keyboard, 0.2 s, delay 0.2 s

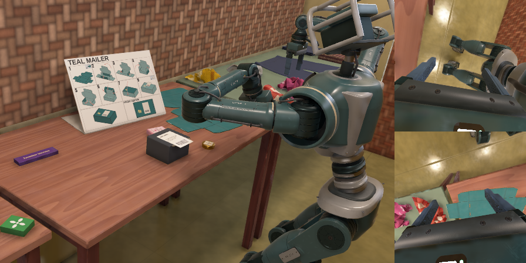R 474 455 1779, 0 100 0, -60 0 -80, 110. L 304 567 1407, 43 90 10, 80 -33 -50, 110. Base. Camera 723, 4 41 91, 99 -10 0

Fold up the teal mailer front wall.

L> a26 f7 s7 e2 j8
